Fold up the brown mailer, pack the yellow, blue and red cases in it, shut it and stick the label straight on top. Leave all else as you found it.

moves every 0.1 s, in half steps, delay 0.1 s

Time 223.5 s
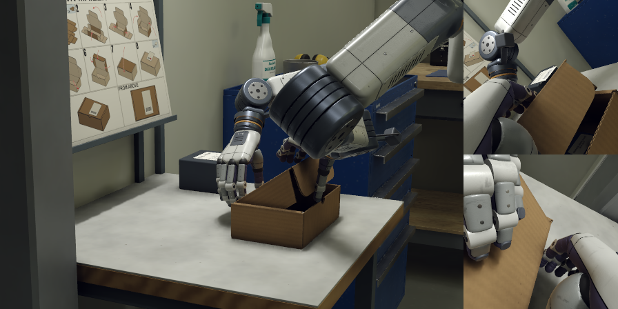C512 R508602626517598489452499412061t515509624i520584625m504585626r488585622l473587610e582538685 L535587615481589542529546416096t517511624i520399625m504399625r487398622l472401605e525533498

R502500498t502500500 L495502490471532492500t497496500e442420525
Rt500500499 L499508492467528495500t495495501i502502501e439418543
L504514496463524495500t494495501i503505501
Rt499500500 L508518497459516495500t493494501i503508502
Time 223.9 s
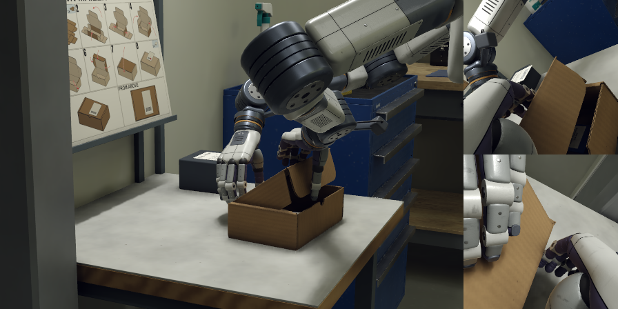C512 R508602626517598489452499412060t516509624i520584626m504585626r488585622l473587610e582538685 L535588613489595530516531406096t518510623i519393623m504399625r487398622l473402606e517522501

Ri502502499 L512520499457506496500i503508502
L516518499457494496500t494494501i502507502
L518518500459484495500t494495501i502507502
L518516502461478495500
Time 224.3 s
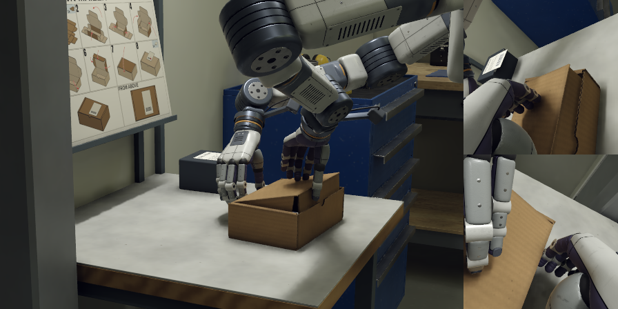C512 R508602626517598489452499412061t515509624i521585625m504585626r488585622l473587610e582538685 L537591612493600505516506401093t514506624i521398625m504399625r487398622l472402606e508512516

L516518505465478495500i501506502
L510512503476486496500t502502500
Lt504503500e497492532
Lt504503500i500499500
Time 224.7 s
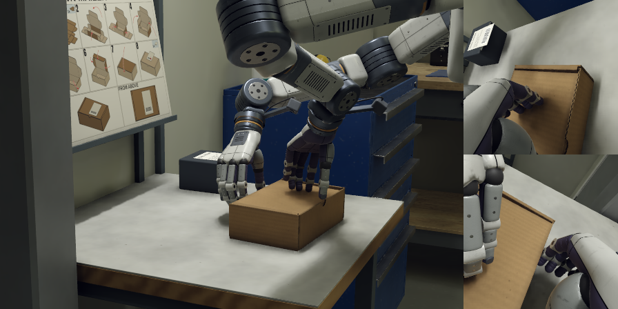C512 R508602626517598489452499412061t515509625i522585625m504585626r488585622l473587610e582538685 L539593612496599486528488405091t513506625i522403627m503398625r487398622l472402605e506510530

Ri500499501 L502506498498500500500t502502500
Ri499499501 L502506498i499498500m501502501
Li499498499m501503501
Li499496499
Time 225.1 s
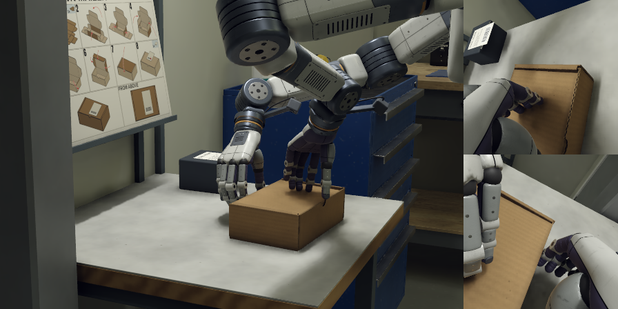C512 R508602626517598489452499412061t515509625i521585626m504585626r488585622l473587610e582538685 L540593612496599486528488405093t515507624i522401626m503397625r487398622l472401605e506510531

Li499499499m502503501e503514494
Lm502504501e512540477
Li500497498e521562464
Li500497499e529574459
